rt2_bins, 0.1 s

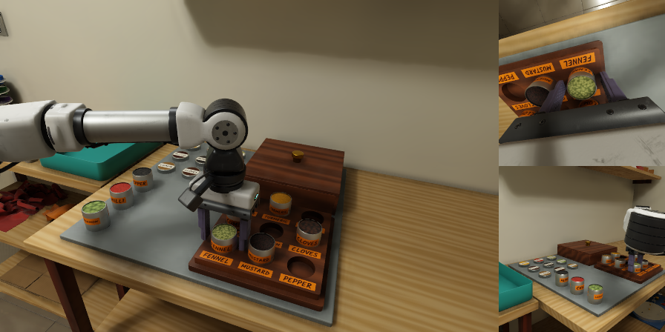R 638 -60 920, 0 0 -100, 5 100 0, 66. Base. Camera 242 -204 1302, 85 22 -48, 28 -96 5

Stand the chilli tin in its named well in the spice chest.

0 128 128 136 128 128 128 103 128 128 128
